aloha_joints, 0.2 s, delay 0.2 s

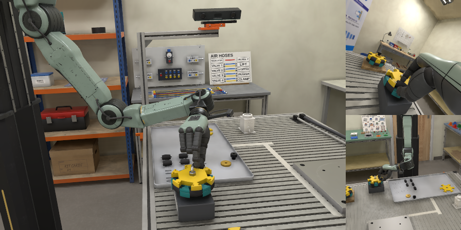R joints -2 28 76 -70 -104 91, 638 -208 120, 4 -53 -85, -26 -83 50, 6, tips 20 39 148, 21 74 150, 8 54 76, -14 51 67. Torso joints 731. Base. Camera 687 -980 517, -15 94 -30, 99 14 -4
[-0.032, 0.485, 1.334, -1.226, -1.819, 1.583, 0.05, 0.020, 0.039, 0.148, 0.021, 0.074, 0.150, 0.008, 0.054, 0.076, -0.014, 0.051, 0.067, 0.731, 0.000, 0.000, 0.000]

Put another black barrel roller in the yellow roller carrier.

[-0.032, 0.485, 1.328, -1.224, -1.816, 1.589, 0.07, 0.020, 0.038, 0.148, 0.021, 0.075, 0.150, 0.008, 0.054, 0.076, -0.014, 0.051, 0.067, 0.731, 0.000, 0.000, 0.000]
